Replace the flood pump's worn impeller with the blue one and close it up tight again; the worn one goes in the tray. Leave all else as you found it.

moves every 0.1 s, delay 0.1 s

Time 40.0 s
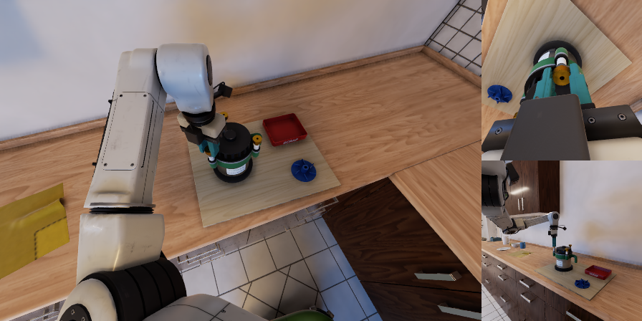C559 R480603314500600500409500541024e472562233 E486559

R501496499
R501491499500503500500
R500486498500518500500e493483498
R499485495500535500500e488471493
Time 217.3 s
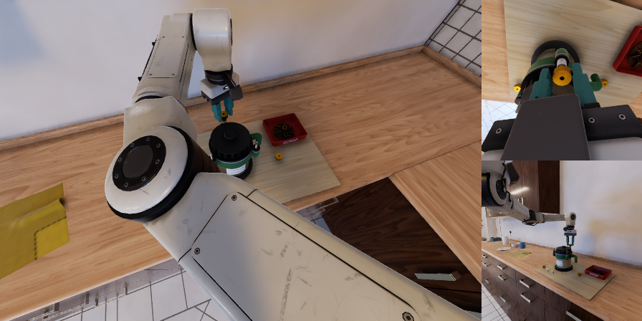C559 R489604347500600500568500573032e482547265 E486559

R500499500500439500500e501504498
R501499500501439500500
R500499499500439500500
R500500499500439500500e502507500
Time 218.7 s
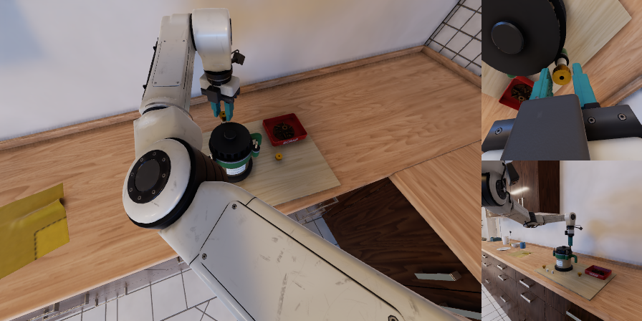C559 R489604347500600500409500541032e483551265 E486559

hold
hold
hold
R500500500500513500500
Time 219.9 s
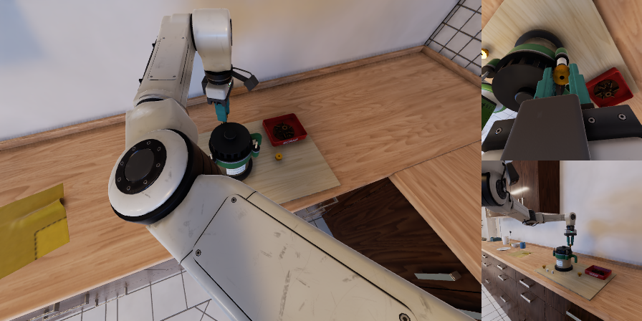C559 R489604347500600500532500595023e482548265 E486559

R500500500500562500500e498493499
R500500500500561500500
R500500500500561500500
R500500500500561500500e499496500
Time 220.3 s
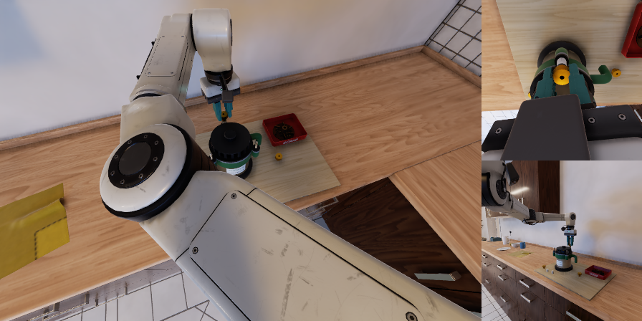C559 R489604347500600500594500534023e482546265 E486559

R500500500500562500500
R500500500500562500500
R500500500500561500500e499495500
R500500500500561500500
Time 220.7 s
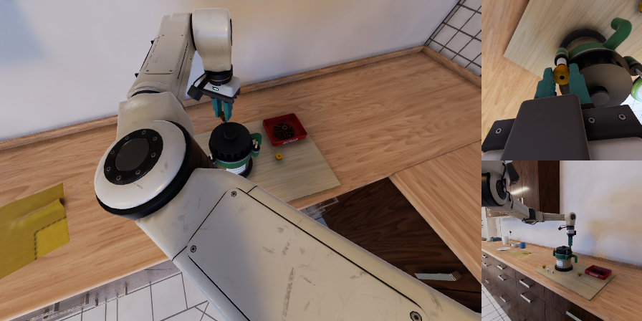C559 R489604347500600500585500447023e481545265 E486559

R500500500500561500500
R500500500500562500500e499496499
R500500500500562500500
R500500500500561500500
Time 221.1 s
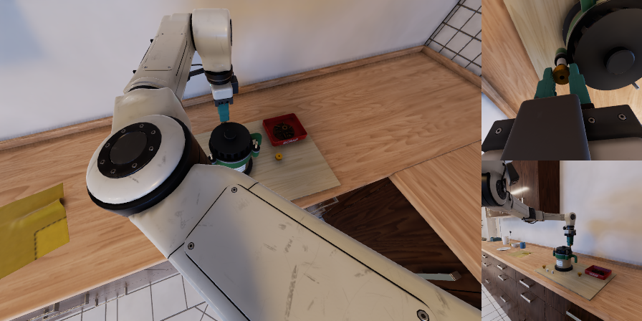C559 R489604347500600500512500401023e481543265 E486559

R500500500500561500500e499495499
R500500500500561500500
R500500500500561500500
R500500500500548500500
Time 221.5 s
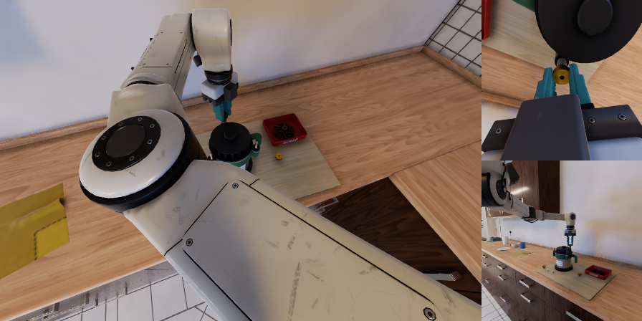C559 R489604347500600500430500429023e481541265 E486559

R500500500500525500500
hold
hold
hold
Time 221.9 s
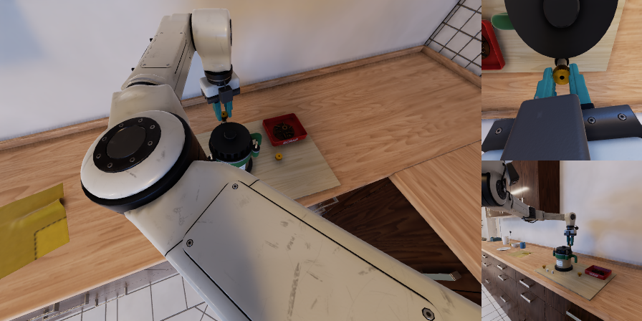C559 R489604347500600500411500455023e481541265 E486559

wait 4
R500500499500498500510
R500500499500497500509
R500500499500496500500
R500500499500491500500
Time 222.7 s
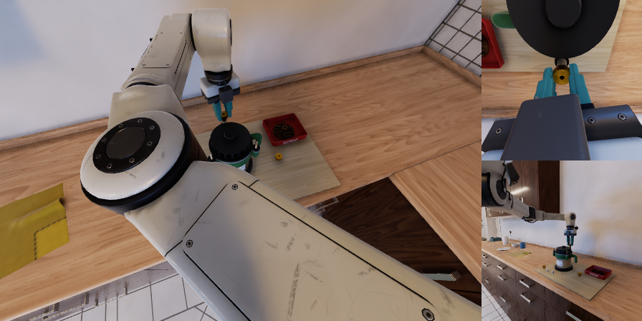C559 R489604347500600500412500453025e481541265 E486559

R500500500500471500500e500498501
R500500500500451500500
R500499500500441500500
R501500500500439500500e501503501
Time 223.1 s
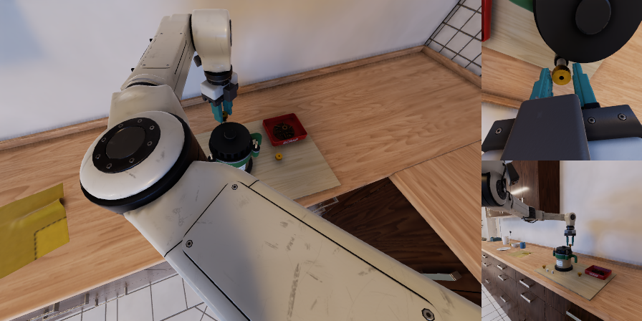C559 R488604347500600500446500416032e481541265 E486559

R501500500500439500500
R500499500500439500500
R500499500500438500500e500501500
R500499500500438500500
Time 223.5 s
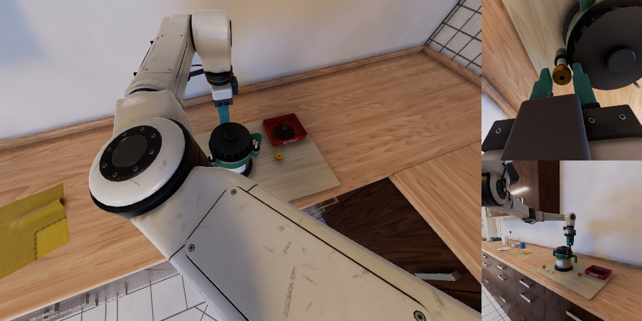C559 R489604347500600500532500405032e481543265 E486559

R500499500500439500500
R500500499500439500500e501504501
R501500500500439500500
R501500500500439500500e501502500
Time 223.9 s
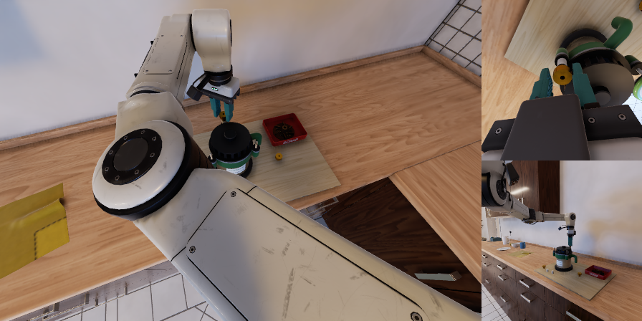C559 R488604347500600500590500456032e481544265 E486559

R500500500500439500500
R499499499500439500500
R500500499500438500500e501504501
R501500500500438500500
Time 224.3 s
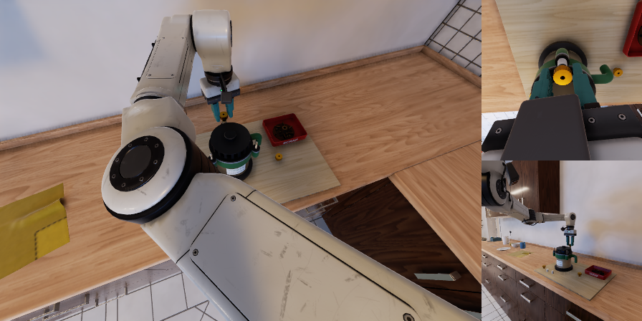C559 R488605347500600500585500552032e482546265 E486559

R501499500500439500500
R500499500500439499500e501504500
R500500500500439500500
R500500500500439500500
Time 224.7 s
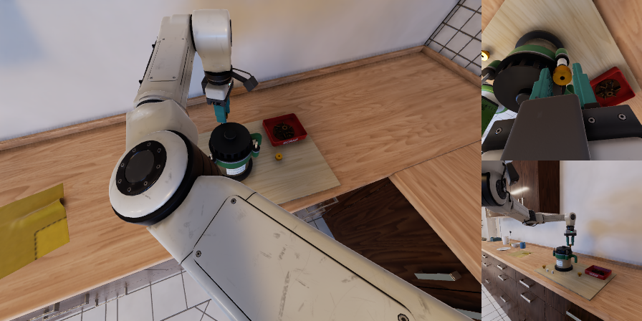C559 R488604347500600500512500599032e482548265 E486559

R501500500500439500500e502506501
R500499500500438500500
R500499500500438500500e501504499
R500500499500443500500
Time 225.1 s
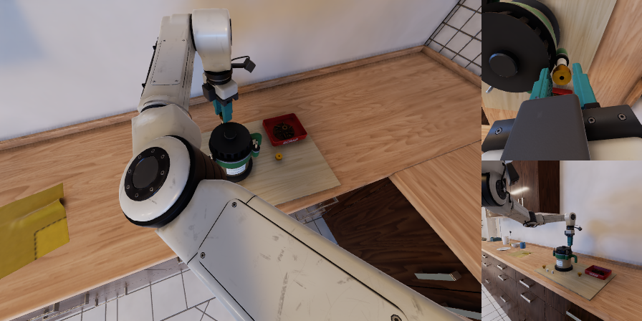C559 R489604347500600500430500571032e483550265 E486559

R500500499500464500500
hold
R500499500500498501500
hold
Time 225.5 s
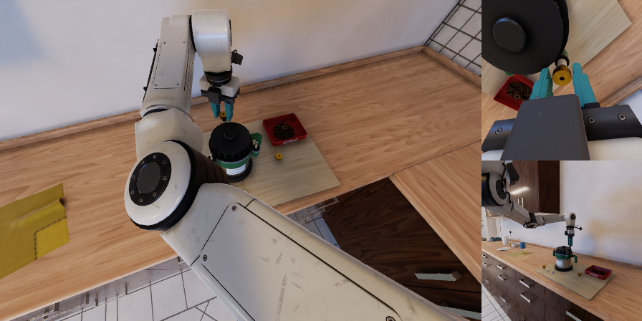C559 R489604347500600500406500535032e483552265 E486559

R500499500500500500500
R500499500500500500468
hold
hold
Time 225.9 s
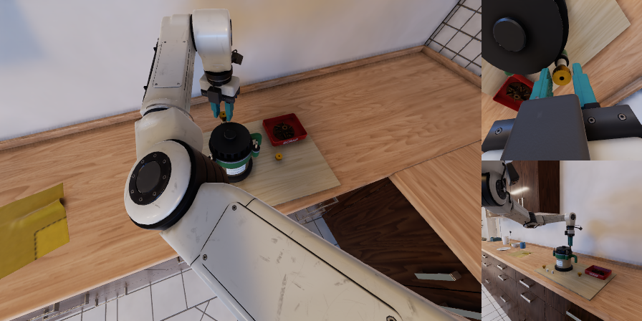C559 R488604347500600500406500535032e483552265 E486559

R500500500
hold
hold
hold
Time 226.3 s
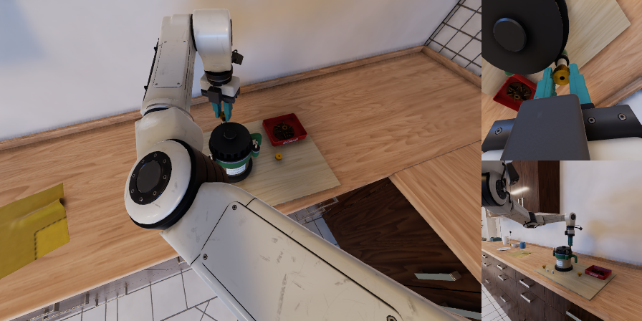C559 R489604347500600500406500535023e483552265 E486559

hold
R500500500500513500500
R500500500500537500500
R500500500500555500500e497493499
R500500500500561500500
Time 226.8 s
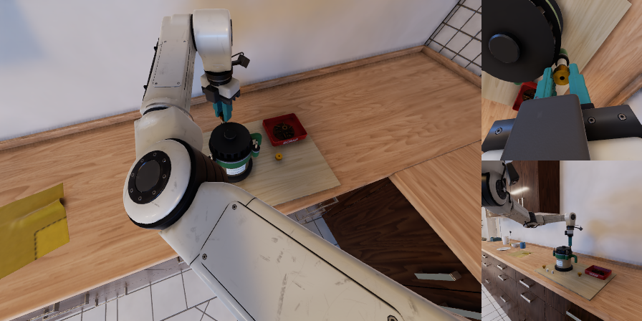C559 R489604347500600500424500565023e483552265 E486559

R500500500500561500500
R500500500500561500500e498493500
R500500500500561500500
R500500500500561500500
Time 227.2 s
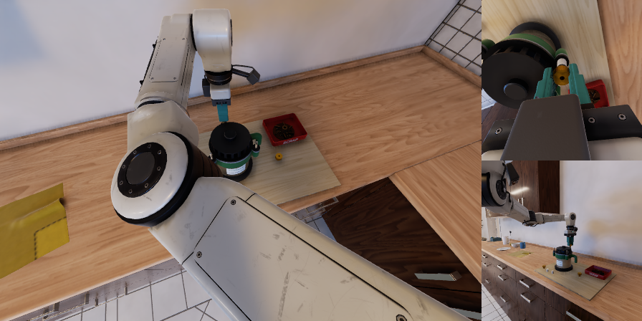C559 R489604347500600500503500600023e482549265 E486559

R500500500500562500500e499496500
R500500500500562500500
R500500499500561500500e498493500
R500500499500561500500
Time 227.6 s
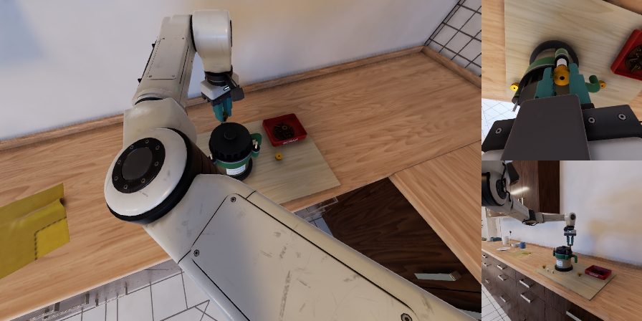C559 R488605347500600500580500560023e482547265 E486559

R500500499500561500500
R500500499500561500500e499496501
R500500499500562500500
R500500499500562500500
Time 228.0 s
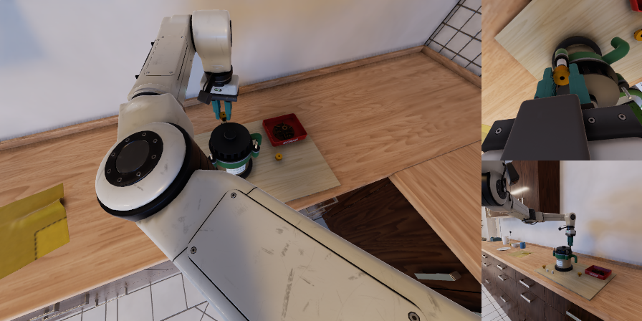C559 R489605347500600500599500486023e481545265 E486559

R500500499500561500500e499495501
R500500499500561500500
R500500499500561501500
R499500499500561501500e499496500
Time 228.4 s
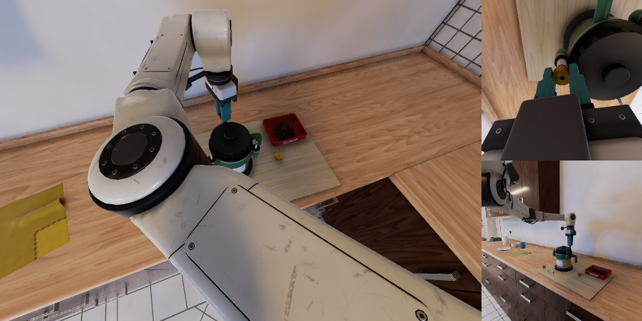C559 R489604347500600500540500409023e481543265 E486559

R499500500500562500500
R499500500500562500500
R500500500500561500500e500496501
R500500500500561500500
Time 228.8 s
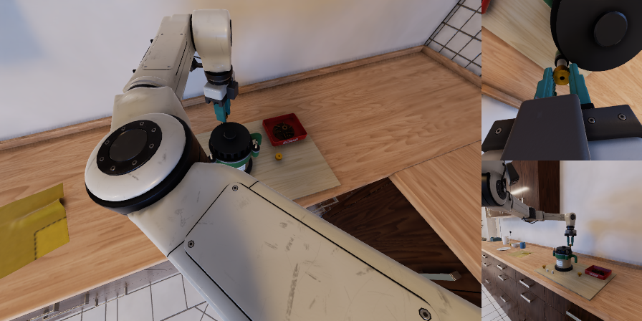C559 R489604347500600500453500412023e481542265 E486559

R500500500500548500500
R499500500500524500500
hold
hold
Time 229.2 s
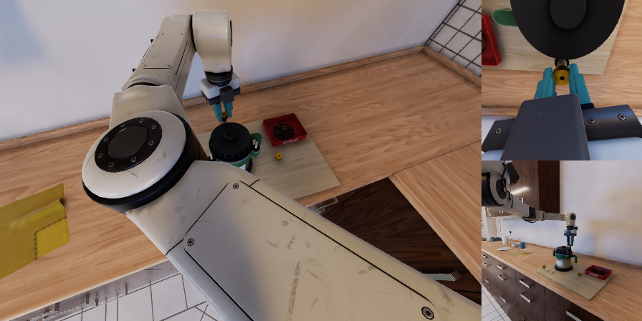C559 R489605347500600500414500449023e481541265 E486559

R500500500500500500500
R500500500500500500510
R500500500500498500509
R500500500500497500500
R500500500500495500500
R500500500500491500500
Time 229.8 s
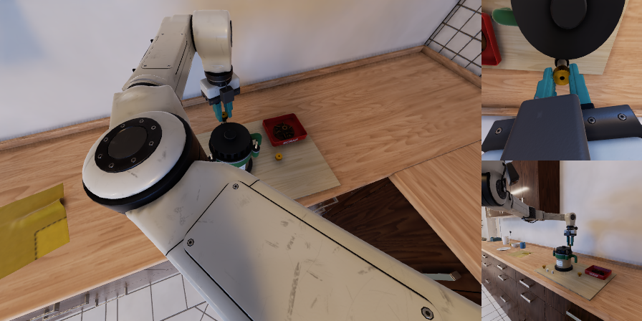C559 R489605347500600500415500447023e481542265 E486559

R500500500500472500500e500500500
R500499500500451500500
R500499500500441500500e500501500
R500500500500440500500
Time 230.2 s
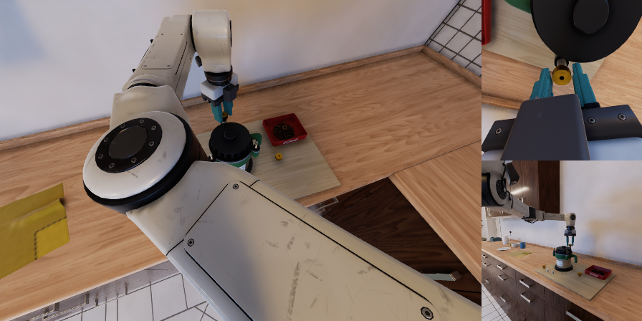C559 R488605347500600500442500418032e481542265 E486559

R500499500500439500500
R501499500500439500500e500502499
R500500499500439501500
R500500499500439500500
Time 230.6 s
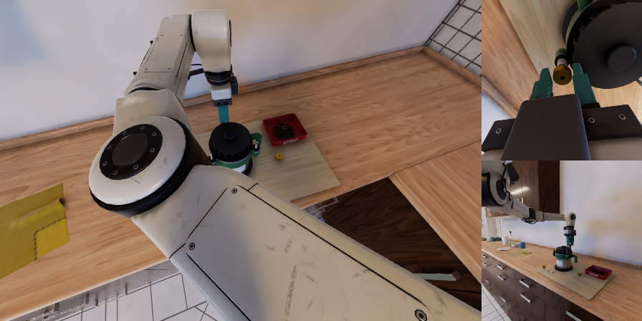C559 R489604347500600500527500404032e481543265 E486559

R500500500500439500500e501502501
R500499500500439500500
R501499500500440500500
R501500499500440500500e501504501
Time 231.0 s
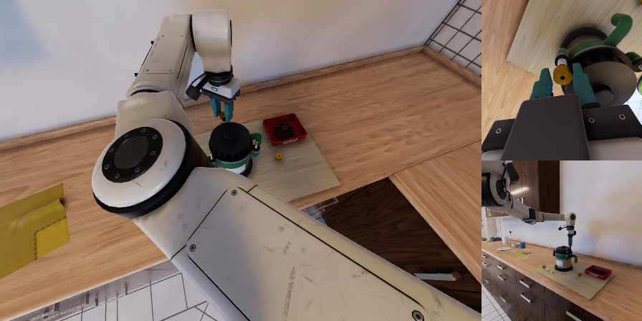C559 R488604347500600500592500461032e481544265 E486559

R500500500500439500500
R500500500500439500500e501502501
R500500500500439500500
R500499500500439500500
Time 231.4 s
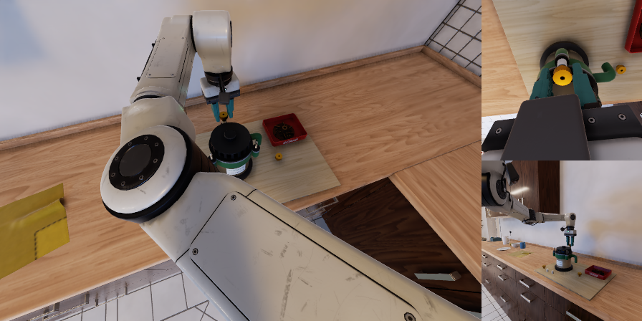C559 R488605347500600500593500537032e481546265 E486559

R500500500500439500500e501504499
R501499500500439500500
R500499500500439500500
R500500499500439500500e501506499
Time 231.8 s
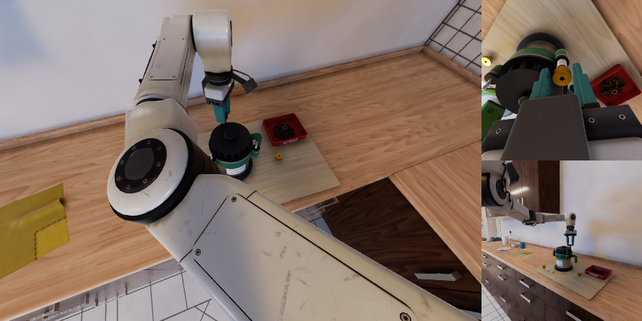C559 R488605347500600500519500598032e482548265 E486559

R500500499500439500500
R500499500500440500500
R501499500501440500500e501505500
R500500500500443500500
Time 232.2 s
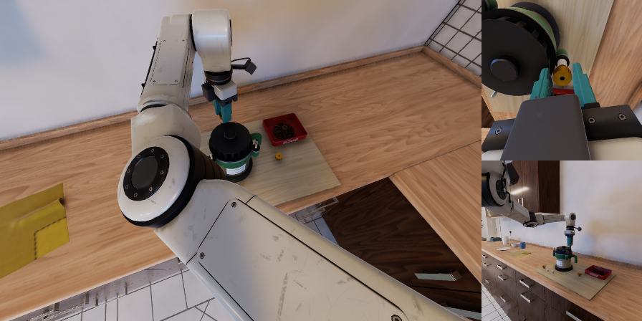C559 R488604347500600500436500577032e483551265 E486559

R500500499500463500500
hold
R500499500
hold
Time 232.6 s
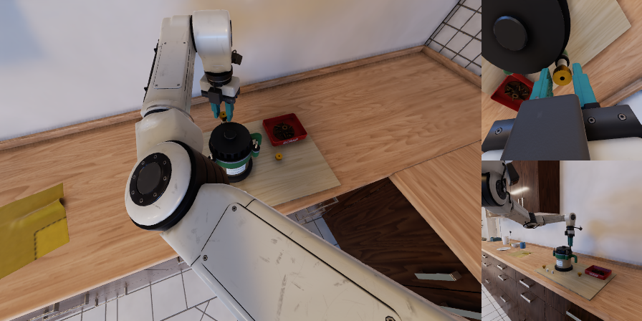C559 R489605347500600500405500532032e483552265 E486559

hold
R500500500500500500468
hold
hold
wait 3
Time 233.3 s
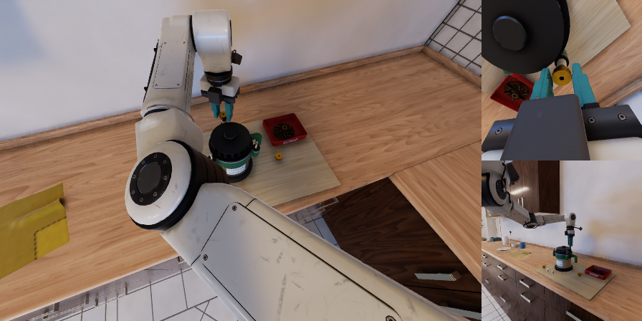C559 R488605347500600500405500532027e483552265 E486559

R500499500
hold
R500499500500513500500
R500499500500537500500e498494500
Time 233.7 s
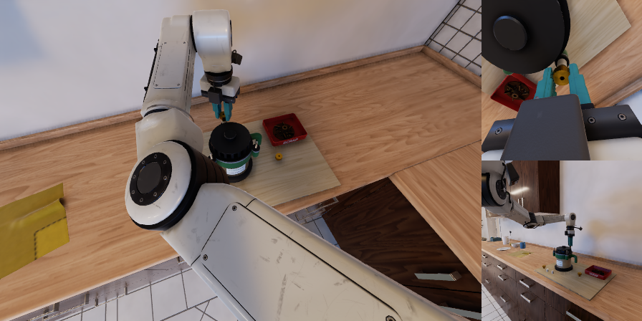C559 R489605347500600500406500534023e483552265 E486559

R500499500500555500500
R500499500500561500500
R500499500500561500500e498493500
R500499500500561500500
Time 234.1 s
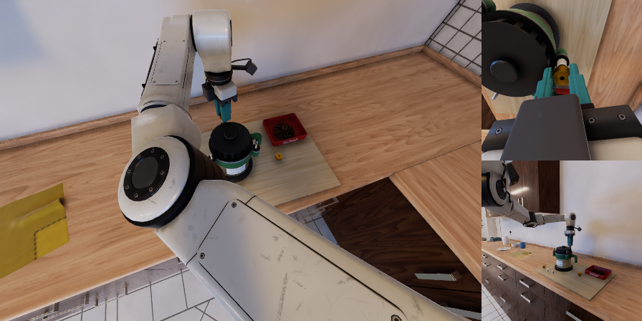C559 R489605347500600500457500590023e483550265 E486559

R500499500500561500500e498492500
R500499500500561500500
R500499500500561500500
R500499500500562500500e498493499
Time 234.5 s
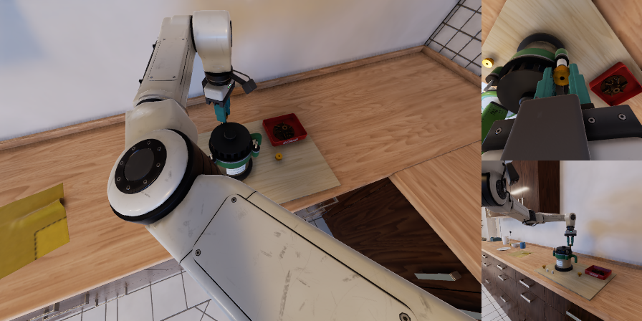C559 R489605347500600500543500590023e482548265 E486559

R500499500500562500500
R500499500500561500500
R500499500500561500500
R500499500500562500500e499494500
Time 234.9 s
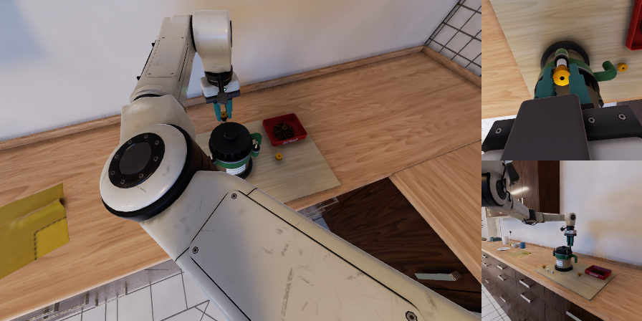C559 R489605347500600500597500522023e482546265 E486559

R500499500500562500500
R500499500500561500500
R500499500500561500500e499495500
R500499500500561500500
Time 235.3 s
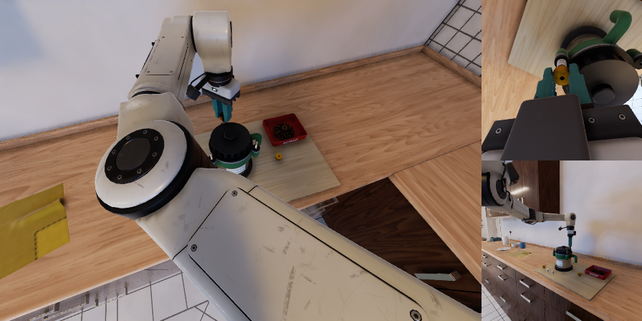C559 R489605347500600500578500438023e481545265 E486559

R500499500500561500500
R500499500500562500500e499496499
R500499500500562500500
R500499500500561500500
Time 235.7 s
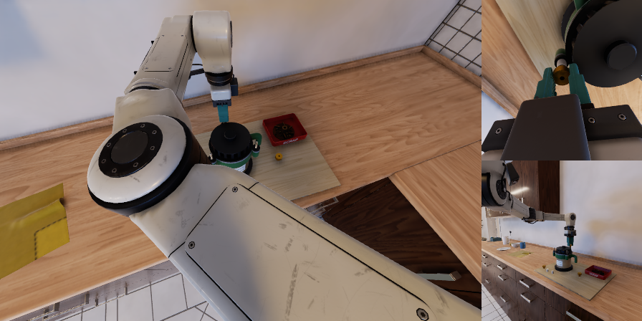C559 R489605347500600500499500400023e481543265 E486559

R500499500500561500500e499495499
R500499500500561500500
R500499500500548500500
R500499500500524500500
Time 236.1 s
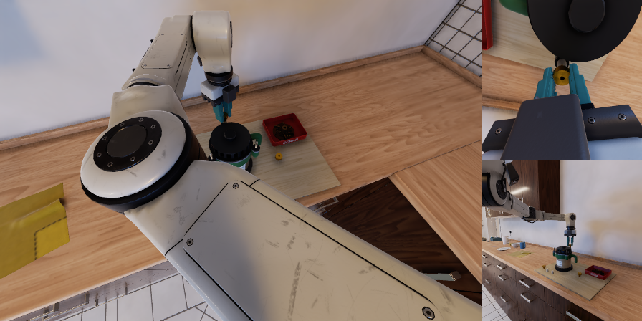C559 R489605347500600500423500436023e481541265 E486559

R500499500500507500500
hold
hold
R500499500500498500510
R500499500500497500509
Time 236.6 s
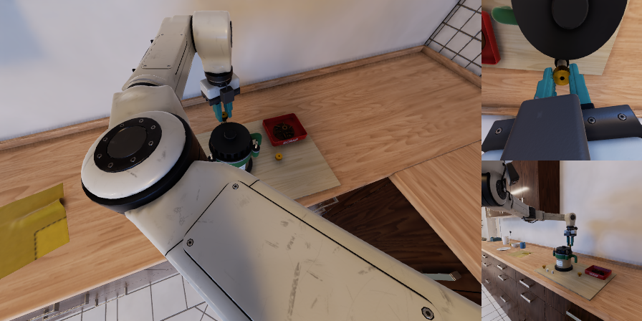C559 R489605347500600500416500446023e481541265 E486559

R500499500500496500500
R500500499500491500500
R500500499500473500500e500500501
R500500499500455500500
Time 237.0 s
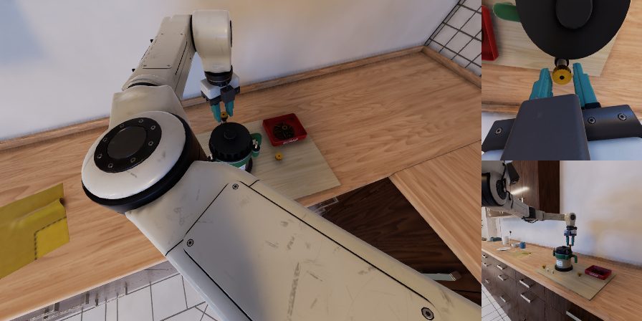C559 R489605347500600500420500440033e481542265 E486559

R500499500500446500500e500501499
R500500500500444500500
R500499500500443500500
R501500500500443500500e500500499
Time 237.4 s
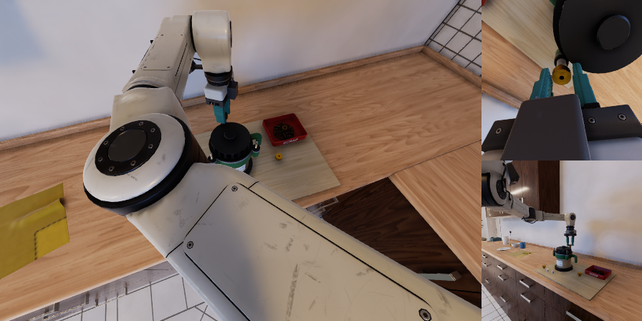C559 R488605347500600500480500402032e481542265 E486559

R500500500500443500500
R500499500500444500500
R500499500500444500500
R501500499500443500500e500501500
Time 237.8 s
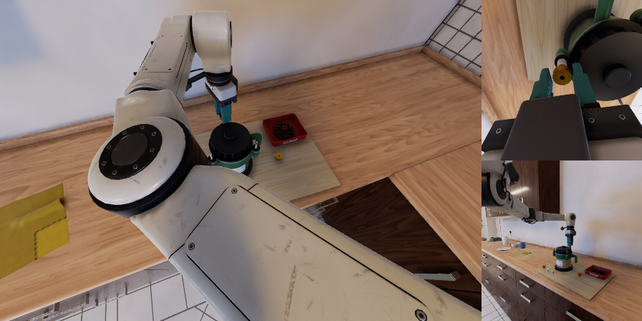C559 R488605347500600500559500419032e481543265 E486559

R501500499500443500500
R500499500500444500500
R500500500500444500500
R500500500500443500500e501503500
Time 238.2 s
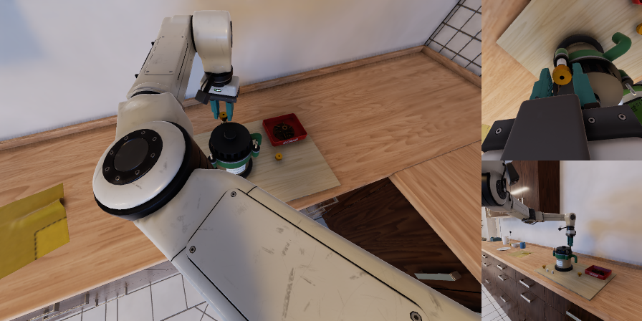C559 R489605347500600500598500479032e481545265 E486559

R500500500500443500500
R500499500500443500500
R501500500500444500500e501504500
R500499500500444500500
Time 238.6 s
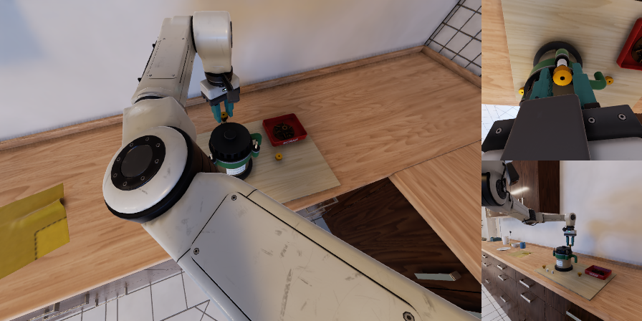C559 R488605347500600500581500558032e482547265 E486559

R500499500500443500500
R500500499500443500500e501504499
R500500499500444500500
R500499500501444500500
